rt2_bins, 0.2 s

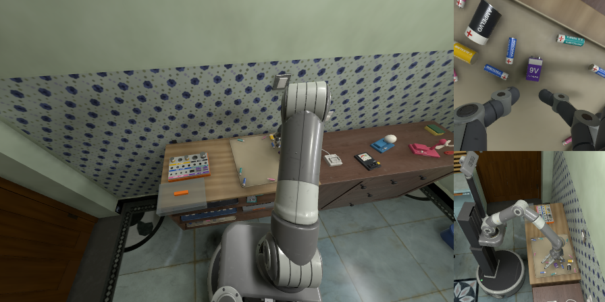R 652 -134 928, -1 0 -100, -81 -58 0, 29, tips 0 -27 176, 30 122 159, 0 25 178, -30 116 165. Base. Camera 16 161 1652, 62 4 -78, 7 -100 0

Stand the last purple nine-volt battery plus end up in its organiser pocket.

0 137 104 121 129 127 112 206 128 128 128 128 128 128 128 128 128 128 129 128 128 128 128
